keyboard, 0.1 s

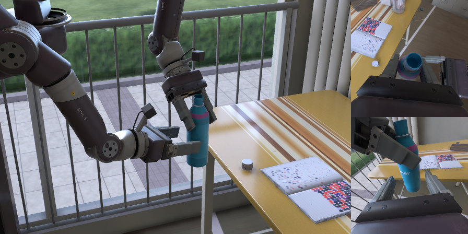R 20 582 1023, 80 24 54, 56 0 -83, 80. L 59 537 1032, 41 70 -59, -83 1 -56, 53. Camera 720, 0 45 89, 100 0 0

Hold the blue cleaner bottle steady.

R> d9 f2 w5 x6 L> x8
